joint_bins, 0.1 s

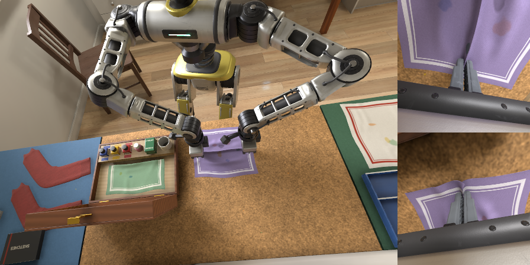R joints 88 -4 -119 86 -90 61 -16, 362 74 13, 1 1 -100, -96 -28 -1, 4. L joints 77 66 -111 125 66 -67 -9, 310 254 13, 0 -1 -100, -96 -27 0, 4. Torso joints 404. Base. Camera 655 267 793, -43 -25 -87, -24 96 -16

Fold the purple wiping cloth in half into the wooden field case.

128 128 128 128 128 128 128 15 128 128 128 128 128 128 128 15 128 128 128 128
